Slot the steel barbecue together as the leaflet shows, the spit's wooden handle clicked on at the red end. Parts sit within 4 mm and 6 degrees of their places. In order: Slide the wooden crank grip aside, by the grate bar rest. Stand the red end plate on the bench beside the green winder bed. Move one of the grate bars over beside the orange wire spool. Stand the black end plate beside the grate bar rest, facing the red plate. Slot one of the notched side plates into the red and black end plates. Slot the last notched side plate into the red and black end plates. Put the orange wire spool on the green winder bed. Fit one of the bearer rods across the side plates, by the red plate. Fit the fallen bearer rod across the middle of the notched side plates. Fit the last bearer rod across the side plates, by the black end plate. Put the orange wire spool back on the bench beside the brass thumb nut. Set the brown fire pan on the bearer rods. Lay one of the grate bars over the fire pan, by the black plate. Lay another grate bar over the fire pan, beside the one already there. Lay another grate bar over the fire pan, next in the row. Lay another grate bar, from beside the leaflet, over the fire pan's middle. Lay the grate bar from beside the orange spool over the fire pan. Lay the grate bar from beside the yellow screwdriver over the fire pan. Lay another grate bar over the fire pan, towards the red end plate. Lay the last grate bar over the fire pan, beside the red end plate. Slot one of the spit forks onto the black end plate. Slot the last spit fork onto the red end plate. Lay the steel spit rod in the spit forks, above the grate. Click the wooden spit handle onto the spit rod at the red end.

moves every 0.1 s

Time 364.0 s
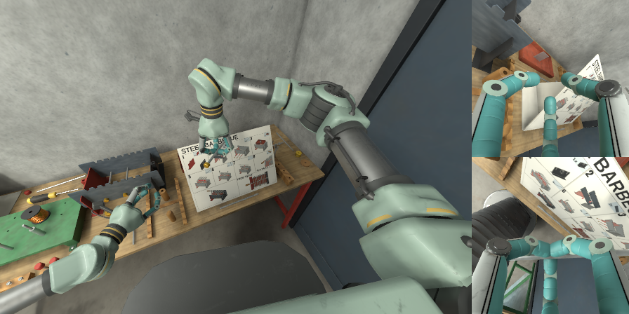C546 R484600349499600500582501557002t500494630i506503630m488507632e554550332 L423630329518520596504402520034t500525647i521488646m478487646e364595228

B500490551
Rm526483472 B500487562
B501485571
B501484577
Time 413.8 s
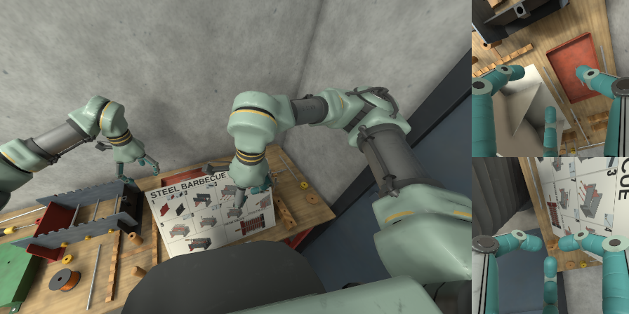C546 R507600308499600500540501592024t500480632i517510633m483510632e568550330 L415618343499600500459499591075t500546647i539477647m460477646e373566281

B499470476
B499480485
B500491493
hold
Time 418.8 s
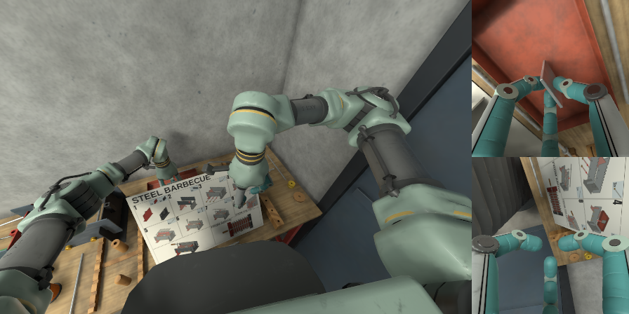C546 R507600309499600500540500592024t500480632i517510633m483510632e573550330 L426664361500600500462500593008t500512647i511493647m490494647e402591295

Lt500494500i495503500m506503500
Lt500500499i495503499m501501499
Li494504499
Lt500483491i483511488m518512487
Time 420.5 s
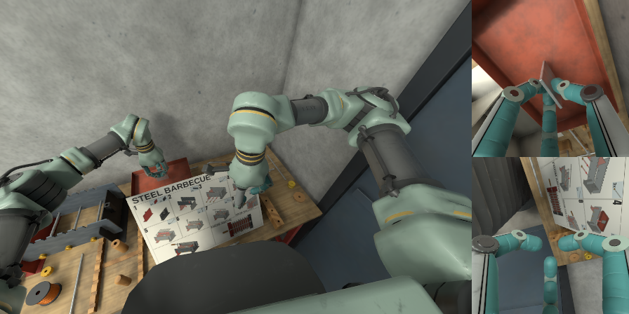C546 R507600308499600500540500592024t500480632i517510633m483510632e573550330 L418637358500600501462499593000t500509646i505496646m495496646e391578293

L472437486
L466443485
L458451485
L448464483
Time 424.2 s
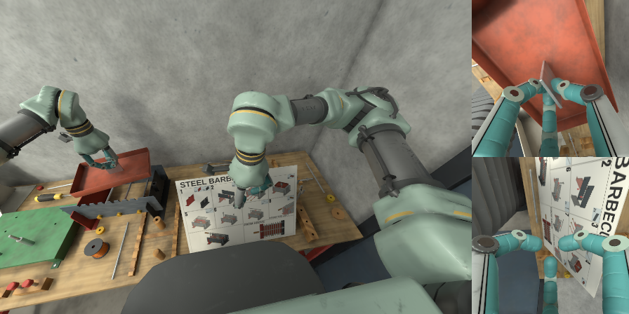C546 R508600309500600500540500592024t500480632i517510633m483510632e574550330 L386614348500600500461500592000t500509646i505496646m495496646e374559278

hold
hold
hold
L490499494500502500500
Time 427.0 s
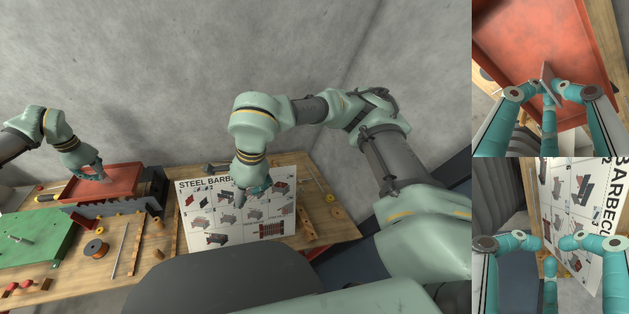C546 R508600309499600500540500592024t500480632i517510633m483510632e574550330 L376623342500600501486499599000t500509646i505496646m495496646e368562270

L521514504
L507520500
L502522498500500500500
L501527498
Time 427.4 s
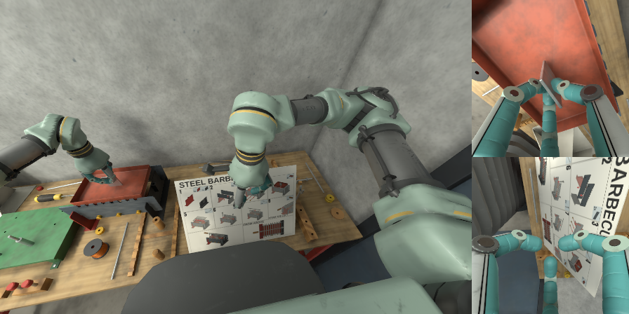C546 R507600309499600500540500592024t500480632i517510633m483510632e574550330 L380631343500600501485499599000t500509646i505496646m495496646e370566272

L502532498
L502536499
L502534499
L501526499
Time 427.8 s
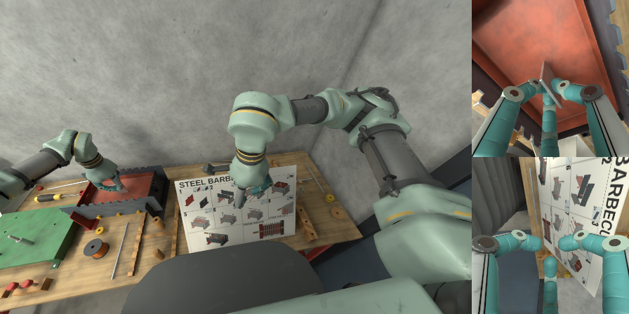C546 R508600309499600500540500592024t500480632i517510633m483510632e574550330 L380645343500600501485499599000t500509646i505496646m495496646e371573273

L501516498
L501509498
L502505498
L502502499
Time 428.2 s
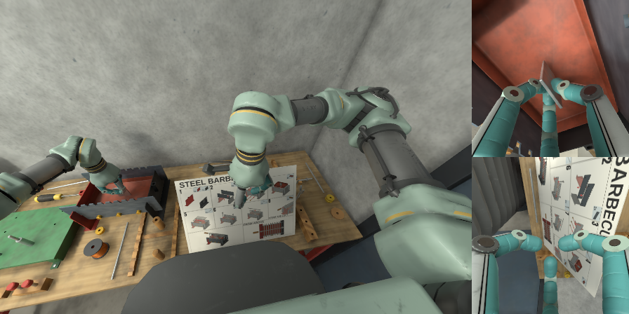C546 R508600309499600500540500592024t500480632i517510633m483510632e574550330 L380649343500600501485499599000t500509646i505496646m495496646e372576273

hold
hold
hold
hold
Rt500501500i499500500 L501502498t500480488i478514482m523514482
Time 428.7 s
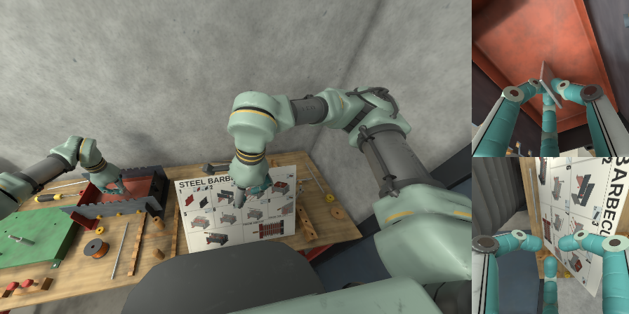C546 R507600309499600500540500592024t500480632i517510633m483510632e574550330 L379649344500600501485499599000t500509646i505496646m495496646e372576273

Lt500501500i499500500m501500500
Lt500502500i501499500m499499500
Lt500503500i502499500m498499500
L501501499t500503499i502499499m498499499
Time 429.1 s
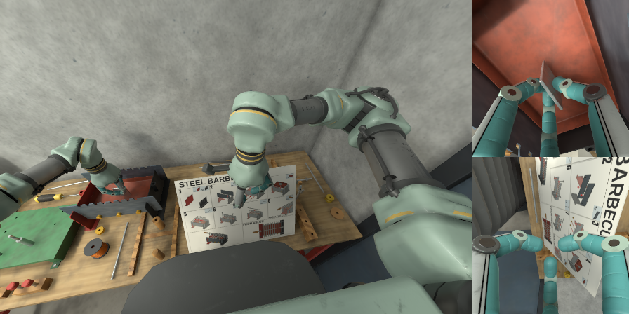C546 R507600309499600500540500592023t500481632i517510632m483510632e574550330 L379650343500600501485499599005t500512647i508494647m493494646e372577273

Lt500507499i507497499m493497499
Lt500513500i513494500m487494500
Lt500510500i513494500m487495500
Li508496500m491496501
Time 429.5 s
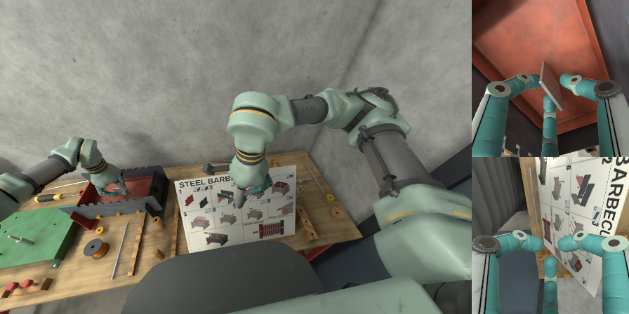C546 R507600309499600500540500592023t500481632i517510632m483510632e574550330 L379650343500600501485499599029t500524646i519488646m482489646e373577273

Lt500501500i503499500m496499501
R505499504500501500500 L501496499
R512498514501504500500 L501491499
R522498527501508499500 L501485499
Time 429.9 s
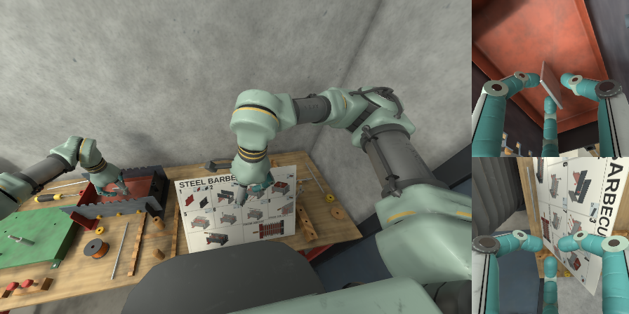C546 R510600312499600500542500591023t500481632i517510632m483510632e576550330 L379649343500600501485499599032t500524646i520488646m479488647e373576273

R532497540502511499500 L502479499
R538497548502513499500 L502477499
R540497552503514499500 L502478499
R540498552502515498500 L501484499
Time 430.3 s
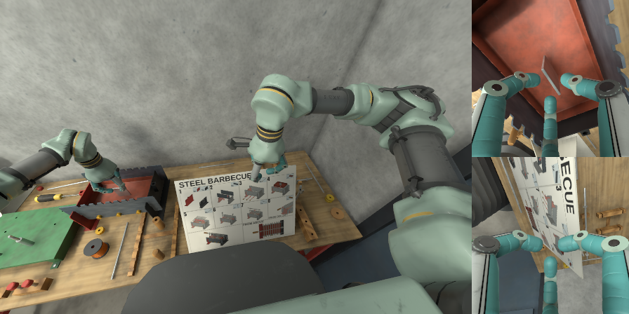C546 R522599328501600502556498583023t500481632i517510632m483510632e589548325 L379642343500600501485499599032t500524646i520488646m479488647e371573273

R540498551503515498500 L501490499
R541502550503515498500
R542507548503515498500
R544514544502515498500
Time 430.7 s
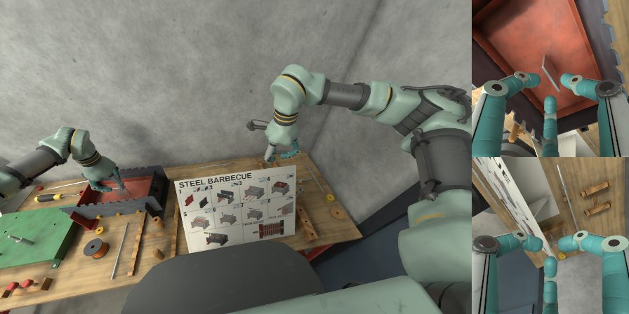C546 R536601346504600504570494571023t500481632i517510632m483510632e599546320 L379640343500600501485499599032t500524646i520488646m479488647e371572273

R546520540502515498500e517515491
R547527535502515497500 Le503504503
R547532532502515497500
R546535529502514497500
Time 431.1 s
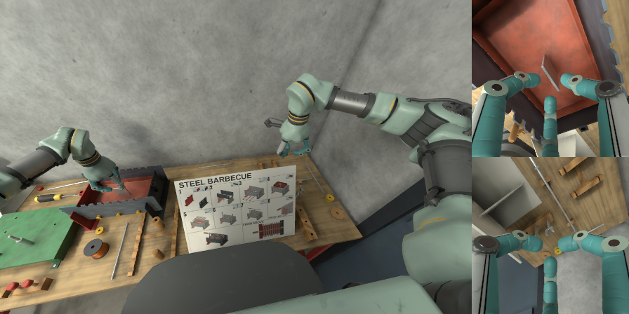C546 R552611359508600505582491557023t500481632i517510632m483510632e605552316 L379640343500600501485499599032t500524646i520488646m479488647e370572272

R546535528502514498500
R546535527502514497500
R546535528502515497500
R545536528502515497500
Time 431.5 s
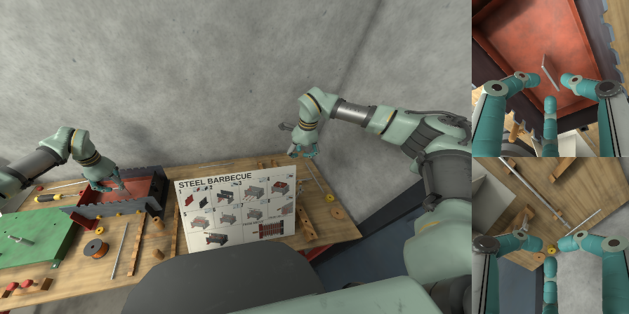C546 R569624370512599504590487541023t500481632i517510632m483510632e608558314 L379640343500600501485499599032t500524646i520488646m479488647e370573272

R545536528502515498500
R545536528502514498500
R546535528502514497500
R542532525502513497500
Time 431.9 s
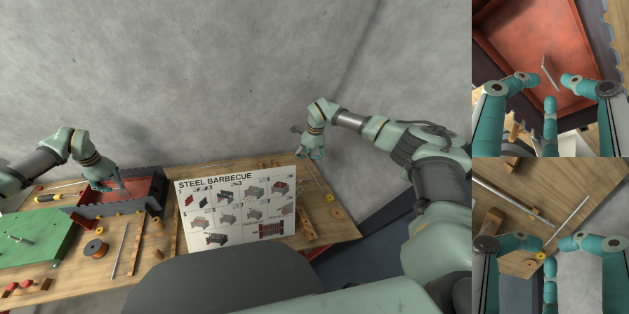C546 R585637380515599503596484524023t500481632i517510632m483510632e607565314 L379640343500600501485499599032t500524646i520488646m479488647e370573272

R535526521502511498500
R523517514502508499500
R512508507501504499500
R504502501
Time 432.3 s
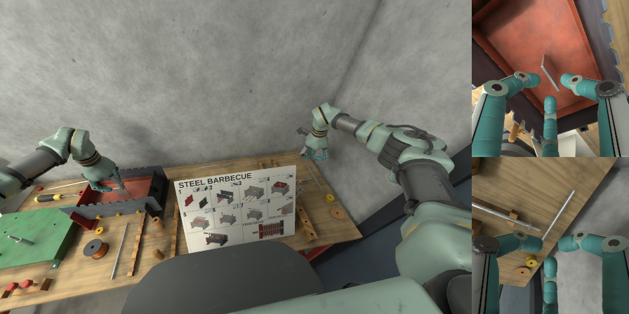C546 R593643385517598503597483515023t500481632i517510632m483510632e603569316 L379640343500600501485499599032t500524646i520488646m479488647e370572272

hold
hold
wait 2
R499498498 L500499499
hold
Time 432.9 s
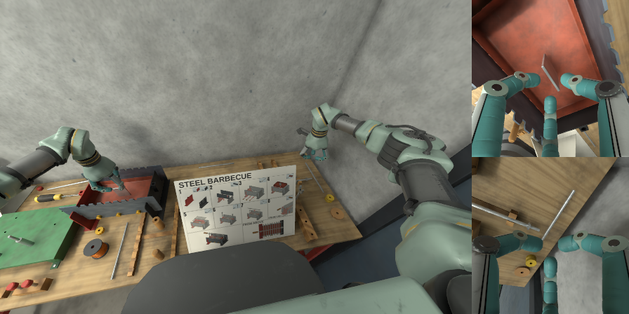C546 R593644385517598503597482516023t500481632i517510632m483510632e603569316 L379640343500600501485499599032t500524646i520488646m479488647e370572272

hold
hold
R504508497
R510520495 L500499499
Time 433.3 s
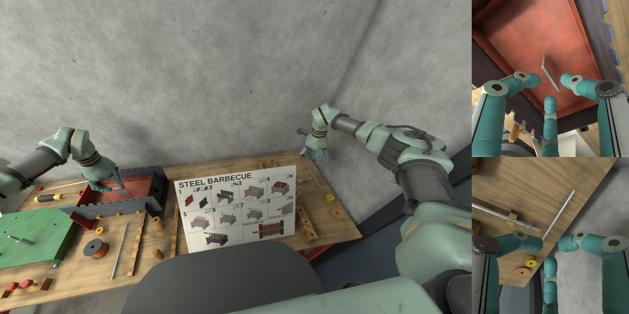C546 R594645384517598503597482516023t500481632i517510632m483510632e603569316 L379640343500600501485499599032t500524646i520488646m479488647e371573272

R517535492
R522544490
R524549489
R523550490501501501500
